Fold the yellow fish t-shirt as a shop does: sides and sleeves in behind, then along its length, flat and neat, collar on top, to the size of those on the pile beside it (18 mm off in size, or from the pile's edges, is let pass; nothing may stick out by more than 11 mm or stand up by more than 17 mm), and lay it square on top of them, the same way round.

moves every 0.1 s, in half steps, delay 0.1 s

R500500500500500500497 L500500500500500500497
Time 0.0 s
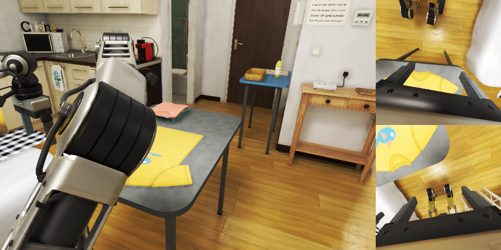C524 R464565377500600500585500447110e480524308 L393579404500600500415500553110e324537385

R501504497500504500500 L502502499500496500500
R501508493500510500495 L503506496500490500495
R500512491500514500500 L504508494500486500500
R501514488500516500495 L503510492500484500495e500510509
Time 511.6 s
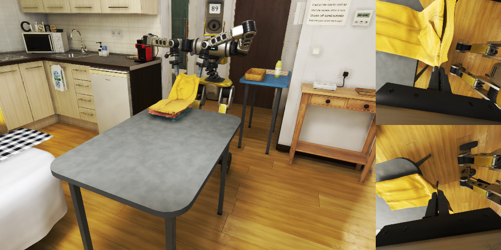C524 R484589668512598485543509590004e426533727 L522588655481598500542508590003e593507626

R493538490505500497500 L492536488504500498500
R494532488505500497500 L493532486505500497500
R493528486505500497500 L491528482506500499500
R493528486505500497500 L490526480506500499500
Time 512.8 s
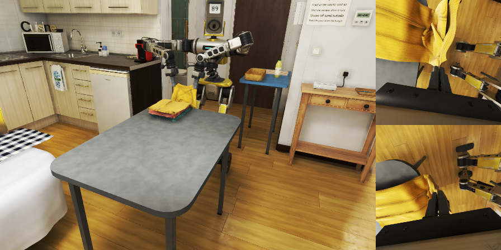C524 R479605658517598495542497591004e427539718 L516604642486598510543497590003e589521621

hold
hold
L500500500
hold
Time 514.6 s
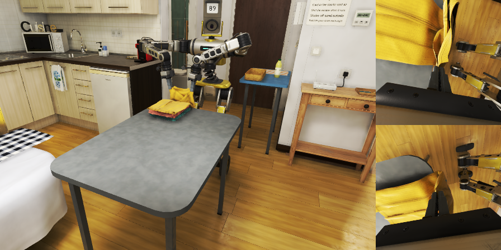C524 R471605640517598496542497591004e418540697 L508604624486598510543497590003e579522600

B560500501
B555500500
R500500500 B547500500
B536500500
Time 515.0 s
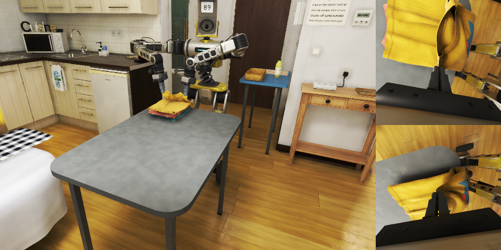C524 R461605616517598496542496591004e408540674 L498604600486598510542497590003e570522578

B522500500
B509500500
L502498504
hold
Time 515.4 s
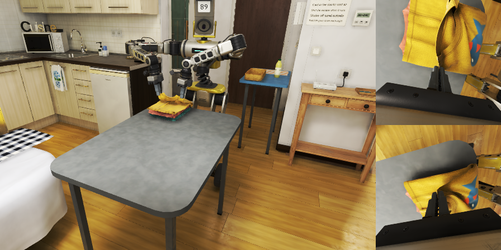C524 R458605608517598496542496591004e406540668 L494604593486598510542497590003e567522572

hold
hold
hold
R498500496502500499500 L498500496502500499500
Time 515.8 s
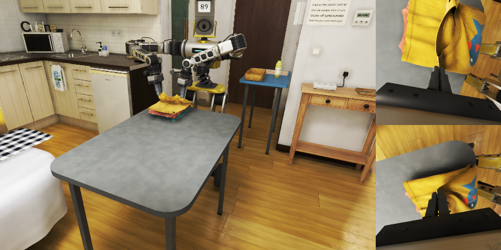C524 R458605609517598496542497591004e406540669 L495604593486598510542497590003e567522572

R497502495504500498500 L495502491504500498500
R495502491505500497500 L494504488505500497500
R495502489505500497500 L493504486505502497500
R495504489507498496500 L492504484508502498500
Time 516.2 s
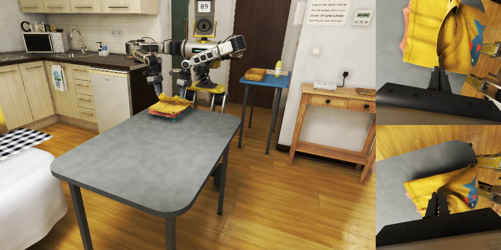C524 R457606607519598500542492591004e407540667 L493605590488598514543492590003e567524572

R496504488509498495500 L491506482510500497500
R493504486509500495500 L489506479509500495500
R492506484509500495500 L489508479509502495500
R491508482509500495500 L489508479509502495500
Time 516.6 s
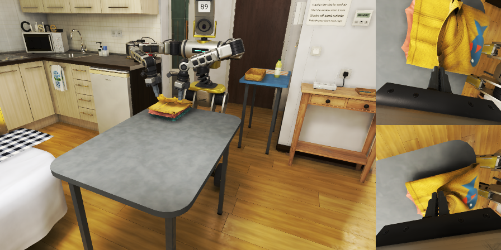C524 R455607604522597506541485590004e408541663 L491606586490597521543485589003e564529571

R490508480510498497500 L490510476509502495500
R491508482510498497500 L488510477509500495500
R491510482511500495500 L488512477511500495500
R491510482511500495500 L489512479512502496500
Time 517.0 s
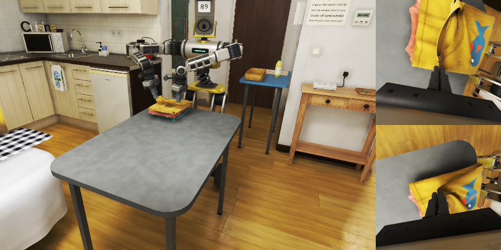C524 R453609600525596514540477589004e410542657 L489608581494596528543477587003e560534572

R490512480509498495500 L489512479510502497500
R491512482509498495500 L489512479509500495500
R492514484509500495500 L490514480509500495500
R494512483509500495500 L493514481509500495500
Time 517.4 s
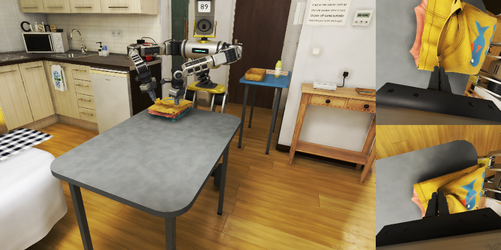C524 R451611596529593521538469587004e413545652 L486611577498593536543469585003e555539573

R495512485507500496500 L494514483507500496500
R494512488508500498500 L493512486505502497500
R494510488506498499500 L494510488505502497500
R495508489505498497500 L495510489505500497500
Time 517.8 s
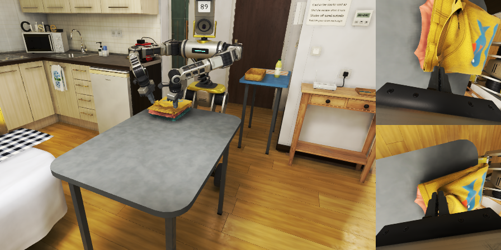C524 R450614593531592526536463586004e416547647 L485614574500591540543463583003e550544575

R496508493 L496508493505500497500
R497506495502500499500 L497504495
R499502498
L500500500
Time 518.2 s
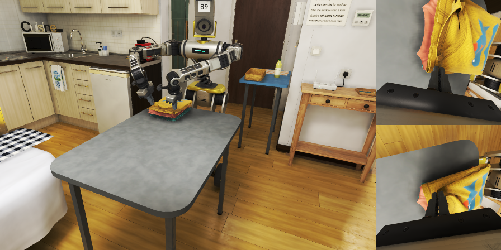C524 R449615592532591528536461585004e417548645 L484615572501590543542461582003e548546576

hold
hold
R499500498 L498502496
R497502495502500499500 L497504495
R496504493504500498500 L496506493502500499500
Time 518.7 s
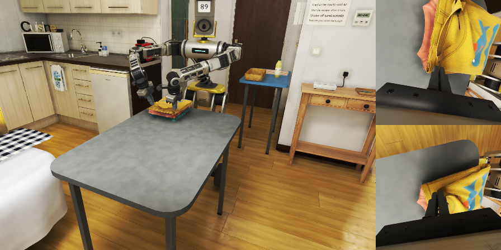C524 R449615592532591528536461585004e418548645 L484615572501591542542461582003e547546576

R496506493 L497506490504500498500
R498506492502500499500 L497506490
R498506492504500498500 L495506489502500499500
R496506493 L495506489504500498500
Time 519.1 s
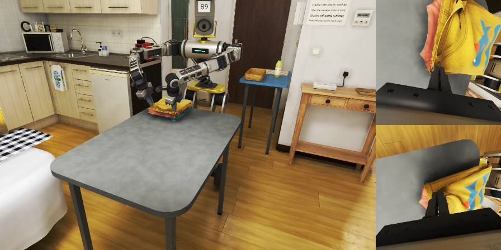C524 R449616590533590530535459584004e420549642 L484616570502590544542459581003e543549579

R496508493504500498500 L495506491
R496506493 L496506493502500499500
R497504495 L499504494
hold
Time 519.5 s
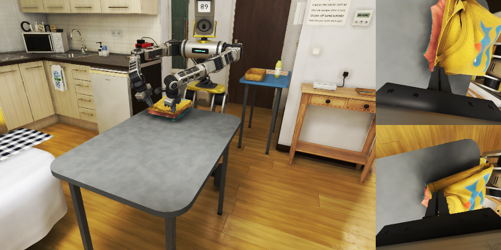C524 R448617589534588532535457583004e421550640 L483617568503589546541457580003e539551582

L499500498500500500500
hold
hold
R502500499502500499508 L502500499500500500509
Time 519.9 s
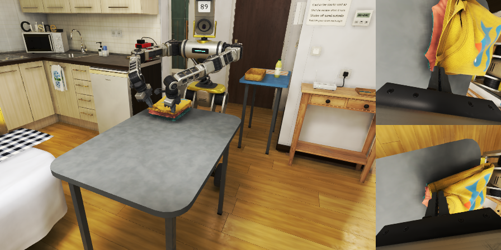C524 R448618589534589532535457583004e421550640 L482617568503589546542457580003e539551582

R501500497502500499518 L502502499500502500519
R501500497498500501500 L499502498
R499500498 L497500499498500501500
R499500498496500502500 L499498498496500502500
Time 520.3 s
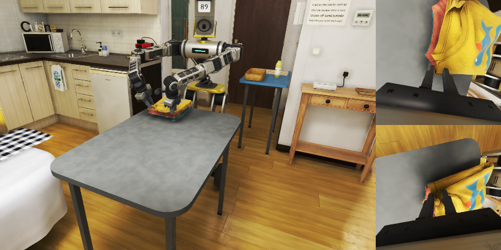C524 R448617588534589532535457583022e422550640 L483618568503589546542457580022e539551582

R498500496496500502500 L499500494496500502500
R497500495496502502500 L497502495496498502500
R496500493496502502500 L495500496496498502500
R496500493495500503500 L499500494495500503500
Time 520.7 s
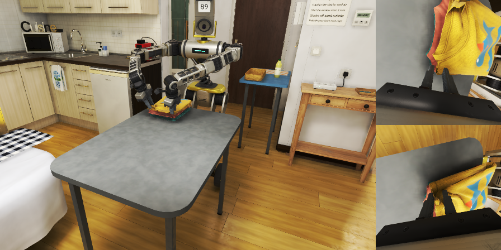C524 R447618587533590529536459584022e421550641 L482618567502590544542460581022e540550581

R496500493495500503500 L498500492495500503503
R495500491495500503500 L496500493494500501500
R495500491493500504500 L495500491492500502500
R495500491493500504500 L495500491493500504500
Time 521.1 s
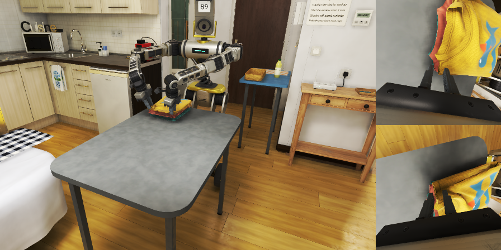C524 R447618585531592526537464586022e421549641 L481618565500592540543464583025e541549580

R496500488493502504500 L495498491493498504500
R495500487491502505500 L495498489491498505500
R493498486491502505500 L494498488491500505500
R492496484489500505500 L494496488491500505500
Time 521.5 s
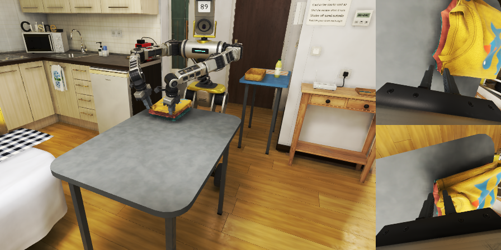C524 R446617583528594520539470587022e420548642 L480618563497594534543471585025e543548579

R493494486489500505500 L495496489489498505500
R495492489489502505500 L497494490489498505500
R496490493491502505500 L501490493490500503500
R496484497492500502500 L503482496492500502500
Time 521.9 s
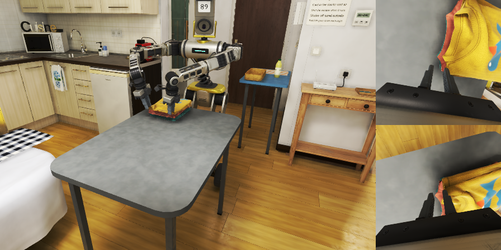C524 R444616580524596512540479589022e419547643 L479616561493596527543479588025e546545577

R496478500493500504500 L504476498493498504500
R494472501493500504500e488476513 L504472500493498504500
R496470500495500503500 L507470501495500503500e521468492
R495470503496500502500 L506470504496500502500
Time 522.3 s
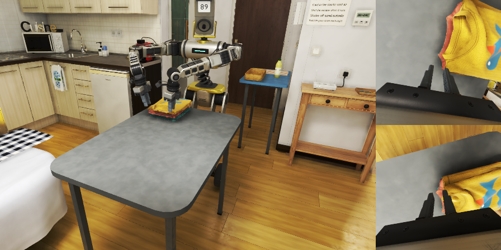C524 R443611580522597507541485590022e416542646 L480611561491597521543485589025e551539575

R498470505 L505470506
R500474509 L507474510
R501472511 L507472510
R504474512 L509474513
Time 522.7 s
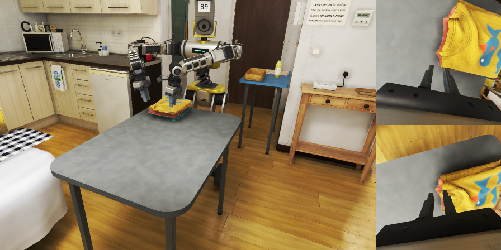C524 R443605581521598506541486590022e415539648 L482605562491598520543486589025e554534574

R504476512 L509474513
R504476512 L509476513
R504478512 L509478513
R504482512 L507482510
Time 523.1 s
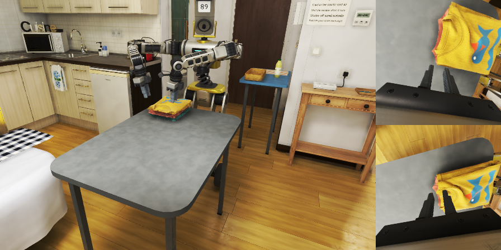C524 R444599584521598506541486590022e414537651 L484599565490598520543486589025e557530573

R503484510 L505486509
L503490505
R501496502
hold
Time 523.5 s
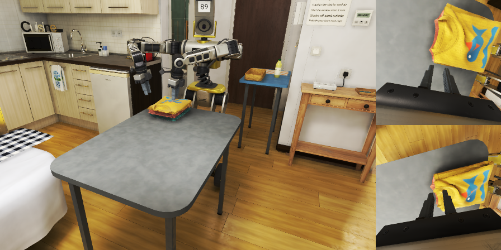C524 R444597586521598506541486590022e413536652 L485596567491598520543486589025e558528573

L500502500
hold
hold
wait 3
R498498505498496501500 L505498504498506501500
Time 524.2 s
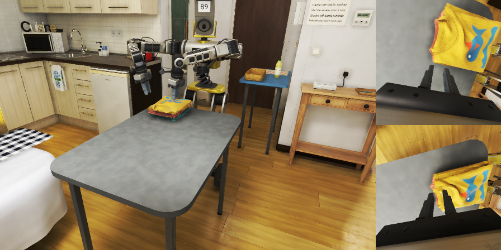C524 R444596586521598506541486590022e413536652 L485597567491598520543486589025e558528573

R498494510497490499500 L510494506497510504500
R497490513496488500500 L512490505497514504500
R496490513496486502500 L513490507496516502500
R495490516496482502500 L513488509496516502500
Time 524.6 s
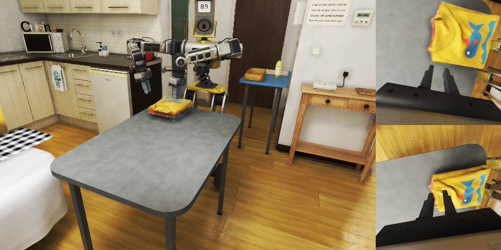C524 R443595588520598505533488594022e412535655 L487595568491598519552489585025e561527572

R496488518496480500500 L516486510497518504500
R496486522494480501500 L519486511497522504500
R496486522494478501500 L519486511496522502500
R495486525494476501500 L520486512495524503500
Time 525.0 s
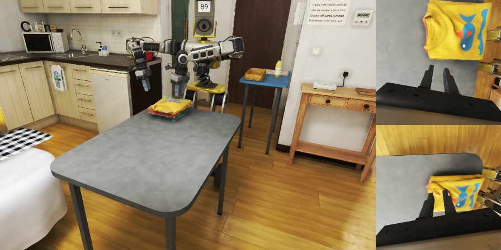C524 R442592593519598504518493598022e410534659 L491592570491598518564492576025e566525572

R496486527494474501500 L521486514496526505500
R498486526494472501500 L522486516496528505500
R496486527494472501500 L523486515496528505500e525484501
R497486529494472501500 L523486518494528505500
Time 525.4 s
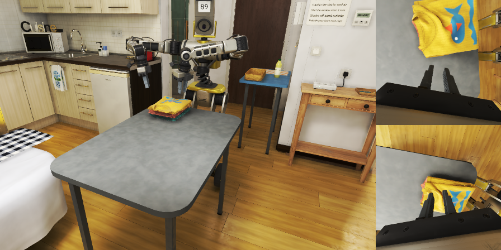C524 R442589598518598503497498600022e407534665 L496589573491598516579498561025e571522571

R498486530494470501500 L523486519494530505500
R498488532492468502500 L523488519493530504500
R500490531492468502500 L523488519495532503500
R500490531494468501500 L523488522496532505500
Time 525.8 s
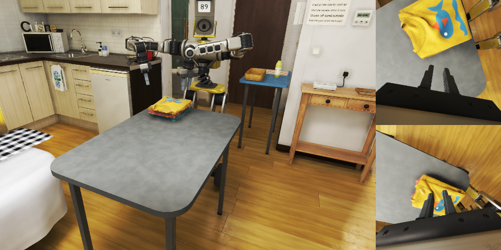C524 R441586605516599501474504597022e406534672 L501586578491599513591503541025e577520572

R500490531495466503500 L523492522494534505500
R499492534493464504500 L523492522493536504500
R499492534493464504500 L523492522494536501500
R501492533495464503500 L521492523494536501500
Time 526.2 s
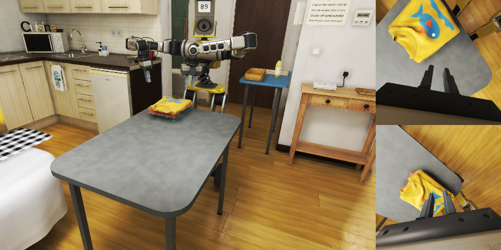C524 R441584613514599499449508586022e404534679 L506584582491599510598508516025e582519572

R503494532495464503500 L521494523495536503500
R503494532495464503500 L521494523495536503500
R504494529495466503500 L521494523495534503500e513492504
R503496528495468503500 L520496521495532503500
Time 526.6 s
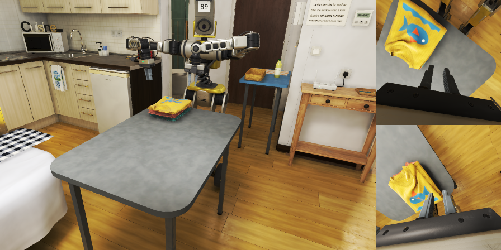C524 R442583619512599498428510569022e404535685 L510583587491599508599510488025e586519572

R503496528495470503500 L518496522495532503500
R505496527496470502500 L517496520495530503500
R504496525496472502500 L516498519496526500500
R505498522496476502500 L514498518496524500500
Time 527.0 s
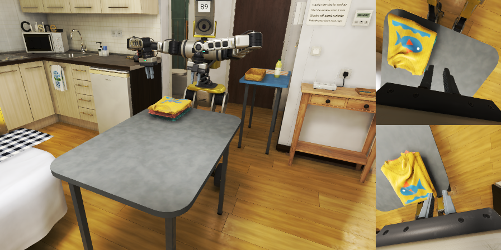C524 R443582625510599497414510551022e404536690 L514582592491599506594511466025e589518573

R505500522496478502500 L511498517496524502500
R504500521496478502500 L511498517496522502500
R502498517496480502500 L512500514496520502500
R503500514498484501500 L508500512498516501500
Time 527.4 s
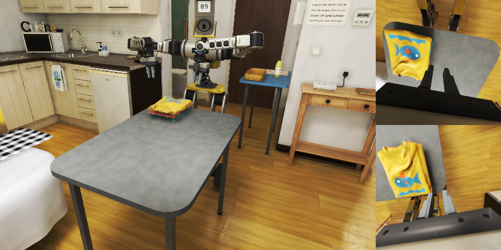C524 R444582630509599496407510535022e404536695 L517582595490599504586511451025e591519573

R504500512498486501500 L507500510498512501500
R502500508 L504500507498508501500
hold
R500500500 L500500500
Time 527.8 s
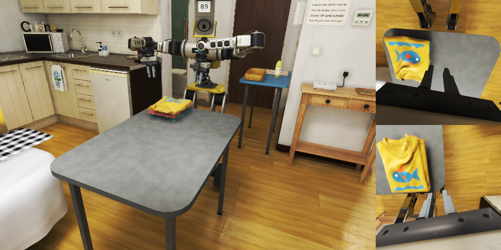C524 R444582631509599495405510529022e404537697 L518582597490599504583511445025e591519573

hold
L498500501
L489504501500504500500
L479508502499508498500
L473510505499510498500e465494498
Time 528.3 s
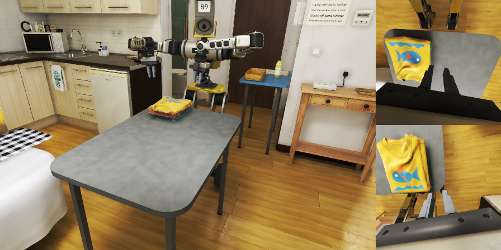C524 R444582631509599495405510530022e404537696 L515583597491599504581510443025e589519572

L469510505499512498500
L464512505499516498500
L462516506497516499503
L461516507497518499500
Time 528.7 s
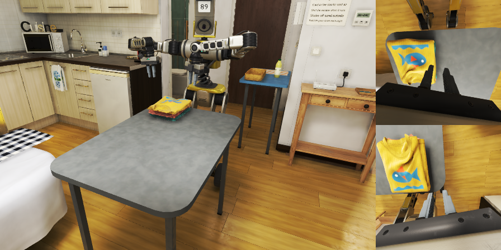C524 R444582631509599495405510530022e404537696 L508585598492600504575508434027e579519572

L458518506497518499500
L456520507497520499500
L456522507499522498500
L456524507499522498500
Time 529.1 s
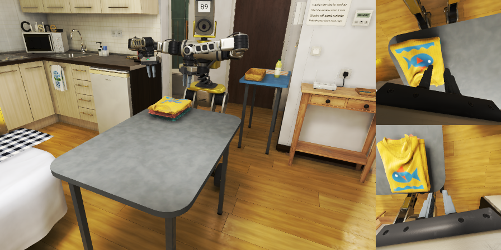C524 R444582631509599495405510530022e404537696 L497590600495600504562506422028e568522572

L457526504496524497503
L459526503496524497500
L462526504497524499500
L463528503497522499500
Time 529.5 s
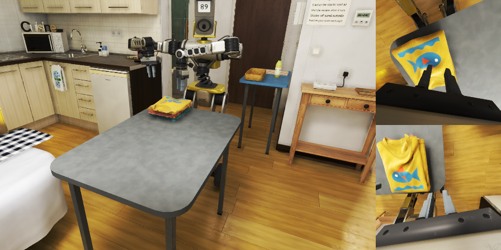C524 R444582631509599495405510530022e404537696 L490595601497600503549504413031e557526574

L463530503497520499500
L463532503497520499500
L465534502499518498500
L469534500499518498500
